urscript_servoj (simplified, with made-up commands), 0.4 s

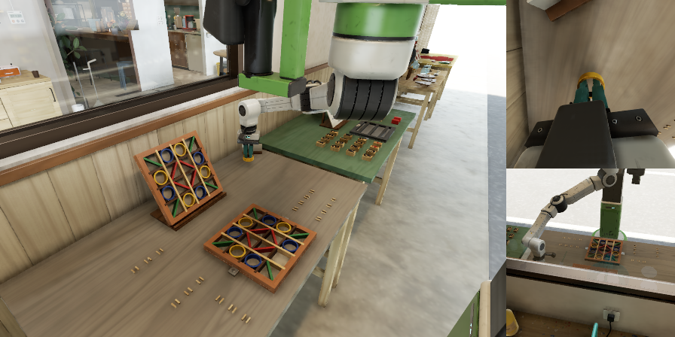R joints 58 72 -100 43 -96 71 -134, 853 -325 51, 0 0 -100, -86 -51 0, 11. Torso joints 526. Base. Camera 175 571 650, 51 -70 -51, -80 -60 2
servoj([1.0187, 1.2604, -1.7384, 0.7432, -1.6682, 1.2317, -2.3364])
rq_move(225)
set_torso([0.526])
set_base([0.000, 0.000, 0.0000])

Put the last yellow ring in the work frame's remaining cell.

servoj([1.2361, 1.2962, -1.8126, 1.2710, -1.7709, 1.2677, -2.0045])
rq_move(217)
set_torso([0.525])
